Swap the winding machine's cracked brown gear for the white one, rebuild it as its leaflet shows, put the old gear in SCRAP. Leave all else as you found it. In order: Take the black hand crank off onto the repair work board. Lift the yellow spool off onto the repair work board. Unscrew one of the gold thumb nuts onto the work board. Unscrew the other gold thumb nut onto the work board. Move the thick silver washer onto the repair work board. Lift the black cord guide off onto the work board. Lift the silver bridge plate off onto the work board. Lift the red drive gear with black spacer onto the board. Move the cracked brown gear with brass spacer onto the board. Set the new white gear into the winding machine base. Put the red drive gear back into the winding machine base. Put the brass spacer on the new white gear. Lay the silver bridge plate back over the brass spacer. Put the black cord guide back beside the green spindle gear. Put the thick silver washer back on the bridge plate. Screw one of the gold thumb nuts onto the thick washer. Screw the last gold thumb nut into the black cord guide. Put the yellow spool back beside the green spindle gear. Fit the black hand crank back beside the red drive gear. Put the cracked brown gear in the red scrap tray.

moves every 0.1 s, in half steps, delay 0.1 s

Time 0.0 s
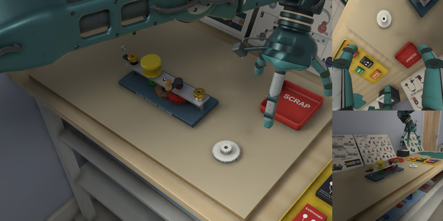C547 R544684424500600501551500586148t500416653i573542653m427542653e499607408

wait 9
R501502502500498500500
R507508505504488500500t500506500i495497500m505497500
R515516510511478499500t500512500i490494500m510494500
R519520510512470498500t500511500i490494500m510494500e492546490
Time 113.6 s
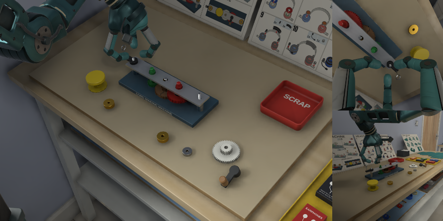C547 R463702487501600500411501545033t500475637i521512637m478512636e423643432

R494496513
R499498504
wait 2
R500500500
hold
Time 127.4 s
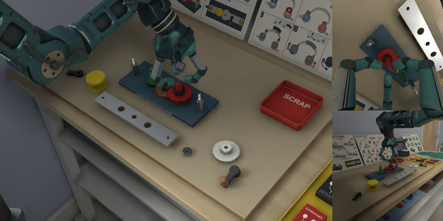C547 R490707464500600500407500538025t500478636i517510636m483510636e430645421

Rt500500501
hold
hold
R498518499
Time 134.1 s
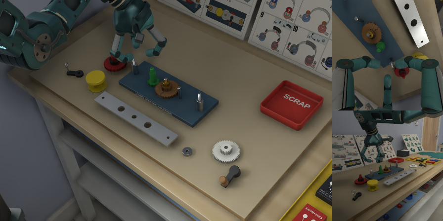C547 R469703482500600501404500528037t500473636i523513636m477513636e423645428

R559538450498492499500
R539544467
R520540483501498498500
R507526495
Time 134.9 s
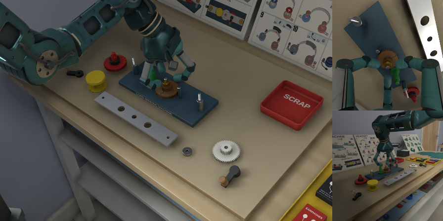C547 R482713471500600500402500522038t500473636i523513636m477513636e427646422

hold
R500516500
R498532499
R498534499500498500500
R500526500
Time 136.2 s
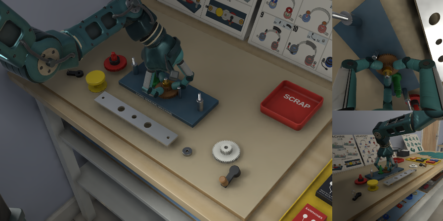C547 R482720471500600500402500521028t500478636i519511636m481511636e427646422

Rt500503501i496498501m504498501
Rt500503501
Rt500504500i496498500m504498500
Rt500500499i499499499m501499499
Rt500502498i496498497m504498497
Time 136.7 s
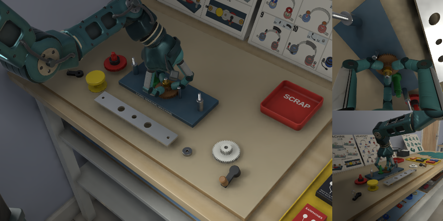C547 R482720471500600500402500521021t500481637i516509637m484509637e427646422

Rt500504496i494496495m506497495
Rt500505497m506496496
hold
hold
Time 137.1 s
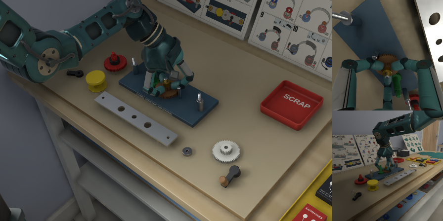C547 R482720471500600500402500521020t500481636i515509635m485509635e427646422

R500476500
R500452500
R500440500
R503442497
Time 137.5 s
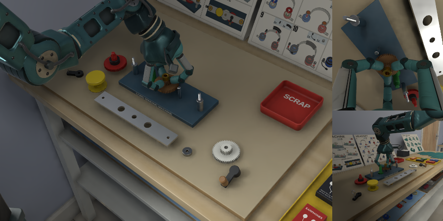C547 R482714471501600501402500521020t500481636i515509635m485509635e427646421

R518452489
R535466477
R559476461
R578482449
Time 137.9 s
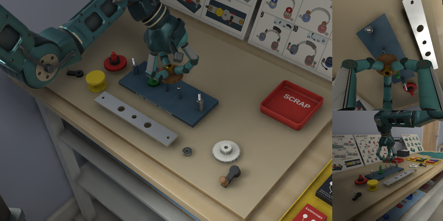C547 R487705468500600500402500521020t500481636i515509635m485509635e427646420

R588488441
R588492441
R586502442
R582516444498500499500
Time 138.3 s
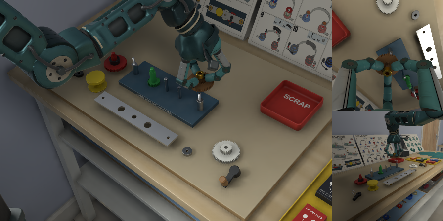C547 R505702456500600501402500521020t500481636i515509635m485509635e435645418

R569544454
R553570466
R531580479
R516574490
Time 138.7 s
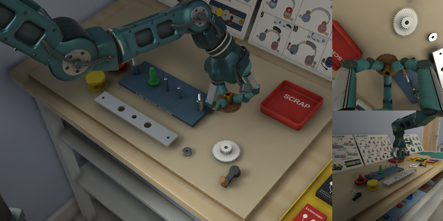C547 R519713446500600500402500521020t500481636i515509635m485509635e445640417

R504556498
R499536502
R496516502
hold
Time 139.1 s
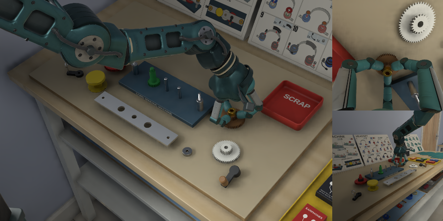C547 R520724446500600500402500521020t500481636i515509635m485509635e452636420

R500500500
hold
hold
Rt500503499i496497498m504497498
Rt500501499i499499499m501499499
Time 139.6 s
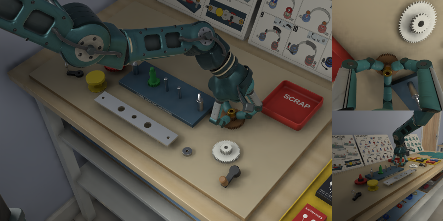C547 R520724446501600500402501521020t500481636i515509635m485509635e452636420

Rt500499500i501500500m499500500
Rt500499500
Rt500498500i502501500m498501500
Rt500497500i502501500m498501500
Rt500494500i505503500m494503500
Rt500496500i505503500
hold
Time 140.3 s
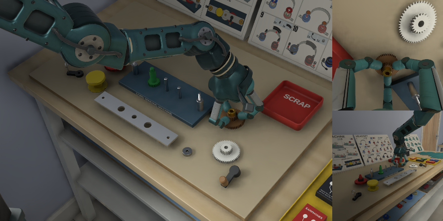C547 R520724446501600500402501521028t500476636i519511636m482511636e452636420

Ri502501501m498501501
R500496500
R500480500
R500462497
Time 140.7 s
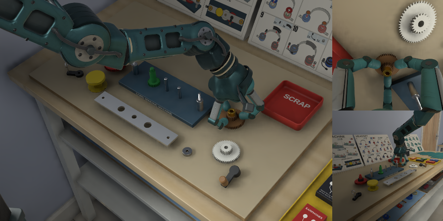C547 R520723446501600500402501521035t500474636i522513636m478513636e451636420

R496456486500502500500
R492460469500506500500t500499501i501501500m499501500
R486478440500512503500
R483494419500518503500t500499500
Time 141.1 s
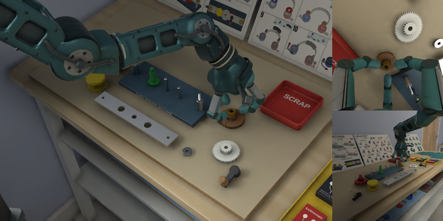C547 R519715443501600500403501523036t500474636i523513637m477513637e446640416

R481506415500518500500
R484510426500516500500
R489510448500512500500
R493508468
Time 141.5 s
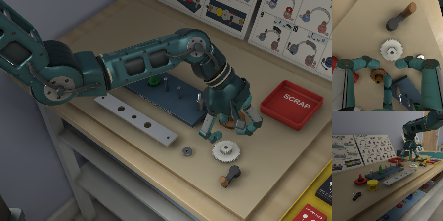C547 R516715427500600501406500534038t500473636i524514637m477514637e439646407

R496506486497502500500
hold
hold
hold
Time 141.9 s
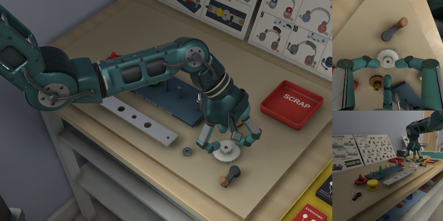C547 R515717422500600500407500537038t500473636i524514637m477514637e438647406

hold
R501514496
R501530493500502500500
R500534494
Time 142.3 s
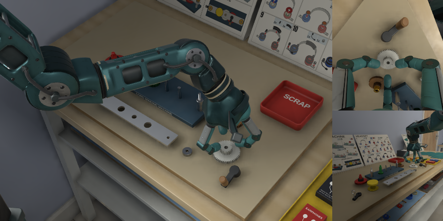C547 R515719422500600500407500537038t500473636i524514637m477514637e438646406

R500526497
R500514500
hold
hold
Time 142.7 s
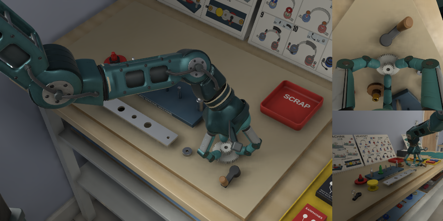C547 R515723421500600500407500538038t500473636i524514637m477514637e439646406

Rt500503500i497498500m503498500
Rt500509500i492496500m508496500
Rt500501500i499499499m501499499
Rt500502499i497498498m503498498
Rt500502500i496498500m504498500
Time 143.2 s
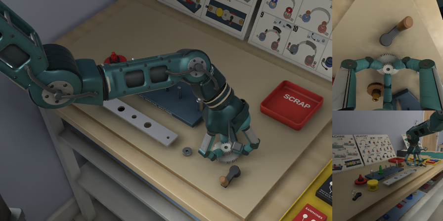C547 R515723421500600500407500538029t500477636i520511636m481511636e439646406

Ri496498501m504498501
Rt500504501i497498501m503498501
Rt500504500i500500499m503498500
Rt500499500i499499499m501499499
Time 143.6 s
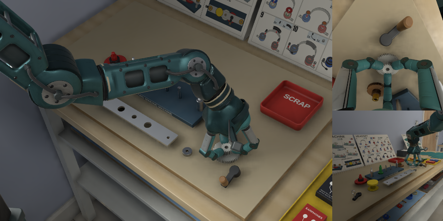C547 R515723421500600500407500538021t500481637i516510637m484509637e439646406

Rt500500498i496498497m504498497
Rt500503497i493496496m506497495
Rt500503498i495497497m505497497
R500500500i496498498m504498498
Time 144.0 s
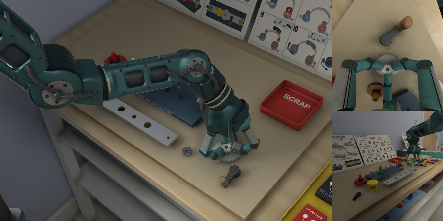C547 R515723421500600500407500538019t500481636i515509635m485509636e439646406

hold
hold
R500476500i496497498
R497448503
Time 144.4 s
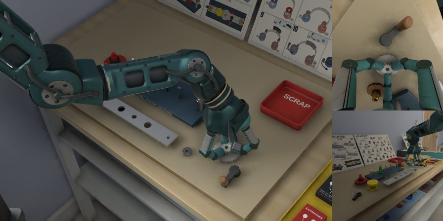C547 R515723421500600500407500538020t500481636i515509636m485509636e439646406

R491424513500498500500m505497497
R481412528500496500500t500503498i495497497
R465422549500494500500t500504498i494496497m506496497
R453446570502494501500
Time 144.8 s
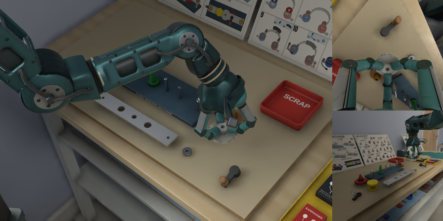C547 R512707425501600500407501536019t500481635i515509636m485509636e435647406

R445476585500492503500m506496496
R442498590499490502500i494496496
R440508591500490500500i494496496
R440510591502492501500i494496496
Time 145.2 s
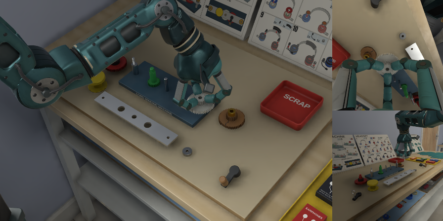C547 R500702443501600499405501530019t500481635i515509636m485508636e430648410

R442510590502492501500
R442510590502490501500
R445514582500492500500
R454516572500494500500
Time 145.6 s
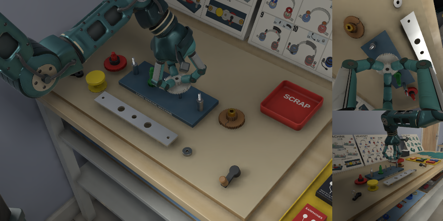C547 R488705462501600500403501524019t500481635i515509636m485508636e427648416

R468518549502494501500
R482516527
R494510510
hold
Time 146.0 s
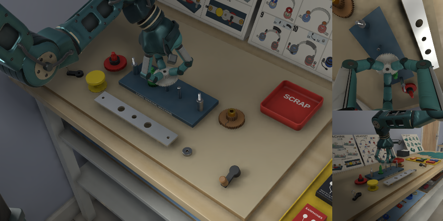C547 R482708471500600500402500521019t500481635i515509636m485508636e426647421

R500500500
hold
hold
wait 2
R500500500
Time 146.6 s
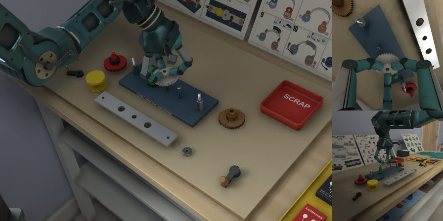C547 R482708471500600500402500521019t500481635i515509636m485508636e426646421

R499502502
R499506502
R499510502
R500510500
R500508500
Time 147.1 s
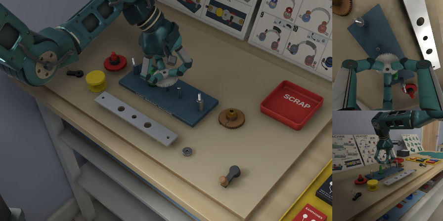C547 R482710471500600500402500521019t500481635i515509636m485508636e426646421

R500506500
hold
Rt500503498i494495496m505496496
Ri494495496m505496496
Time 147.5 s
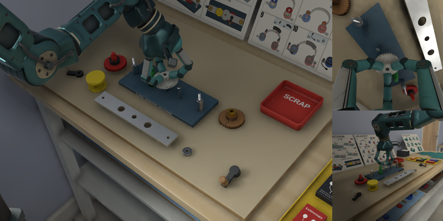C547 R482711471500600500402500521019t500481635i515509636m485508636e426646421

Ri495495496m505496496
Ri495495496m505496496
Ri495495496m505496496
R500512500i495495496m505496496
R500524500i495495496m505496496
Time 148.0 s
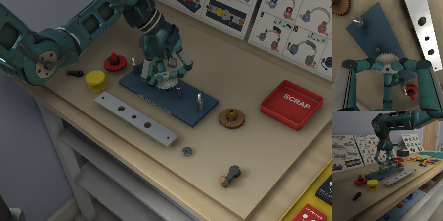C547 R482711471500600500402500521019t500481635i515509636m485508636e426646421

R500534500i495495496m505496496
R500534500i495495496m505496496
R498530499i495495496m505496496
R498522499i495495496m505496496
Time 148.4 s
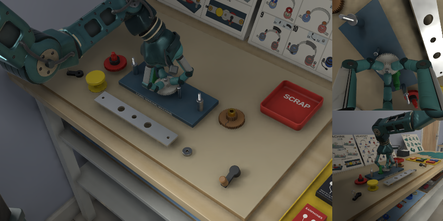C547 R482717471500600500402500521019t500481635i515509636m485508636e427646422

R499512502i495495496m505495496
Ri495495496m505495496
Ri495495497m505496497
Ri495495497m505496497
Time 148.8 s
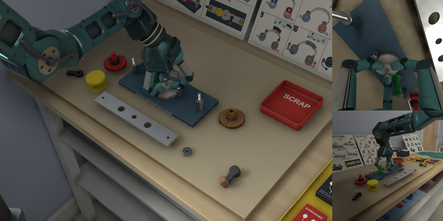C547 R482720471500600500402500521019t500481635i515509635m485508635e427645423

Rt500503499i496496498m504497498
Rt500501499i499499499m501499499
Rt500499500i501500500m499500500
Rt500499500
Rt500498500i501501500m498501500
Rt500497500i502501500m498501500
Rt500494500i506503500m494503500
Rm494503500
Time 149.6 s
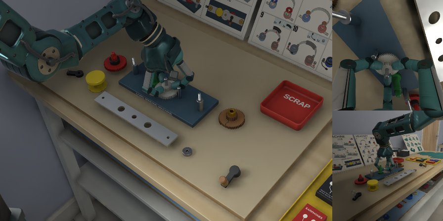C547 R482720471500600500402500521024t500478635i517510636m483510636e427645423

Rt500497501m495503501
Ri502501501
R500496500
R500476500
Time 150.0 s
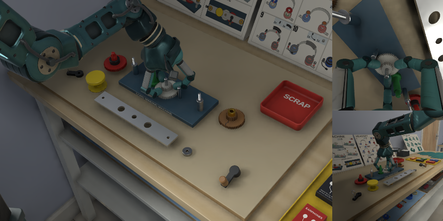C547 R482720471500600500402500521035t500473636i522513636m478513636e427645423

R497450500
R491424508
R477412517500502500500t500504500i497499500m502499500
R459426536500506500500t500502499i498499499m501499499
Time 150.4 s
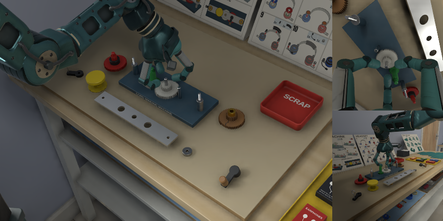C547 R481711472500600500402500521036t500473637i522513637m477513637e426646421

R440454551499510502500t500504499i496498498m504498498
R428488565499510502500t500503500i498499500m503498500
R423514568499510502500t500501500i498499500m502499500
R420528568500512500500t500500501i499500501m500500501
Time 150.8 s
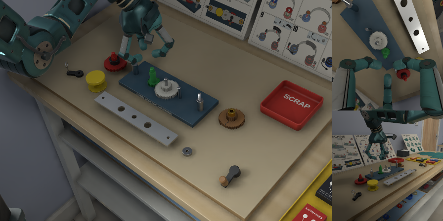C547 R470700481501600500404500527028t500478636i519511635m480511635e423645427

R423530565500512500500t500500499i499499500m501499500
R429530561500510500500t500503499i496498498m504498498
R440528551502508501500t500501500i499499500m501499500
R459526536502506501500t500500501i501501501
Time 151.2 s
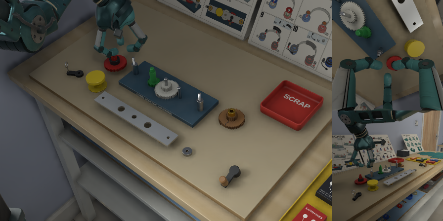C547 R454707495501600500406501535025t500479635i518510636m482510636e419640438

R477522520
R492514509
hold
hold
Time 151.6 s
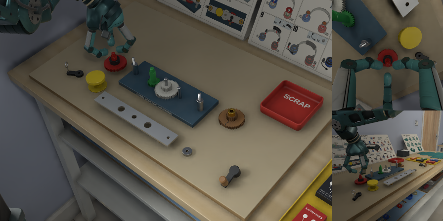C547 R448711500501600500407501537025t500479636i518511636m482510636e418636445

hold
hold
R500516500
R500530500500502500500
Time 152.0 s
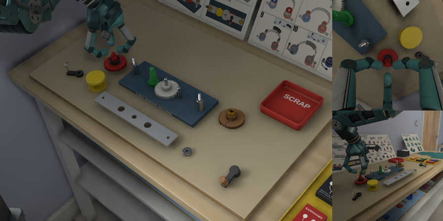C547 R448711500500600500407500537025t500479636i518511637m482510636e418636445

R499534502
R500526503
R500514503
hold
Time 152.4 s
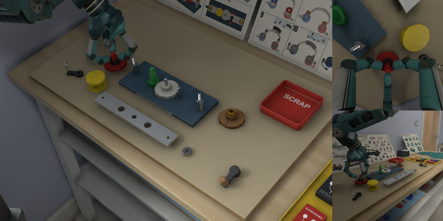C547 R448718501500600500407500538025t500479636i518511637m482510636e418633448

hold
Rt500503500i498499500m502499501
Rt500505500i496497500m504498501
hold
Rt500504500i495497500m505497500
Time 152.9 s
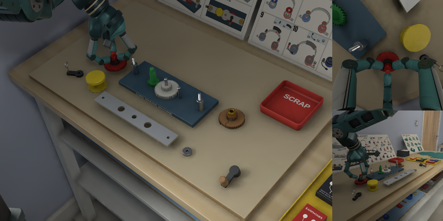C547 R448718501500600500407500538021t500482636i517510637m484509637e418632449

Rt500504500i495497500m505497500
Rt500504500m505497500
Rt500500499i499499499m501499499
Rt500502498i495497496m504498496
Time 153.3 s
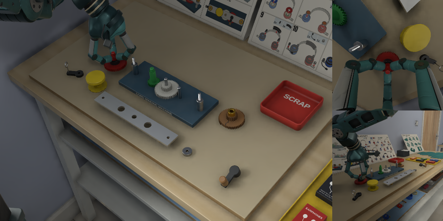C547 R448718501500600500407500538013t500485637i513508638m488507638e418632449

Rt500505496i492495494m507496494
R500500500t500506496i491495493m508495493
hold
Rt500504497i493496495m506496496
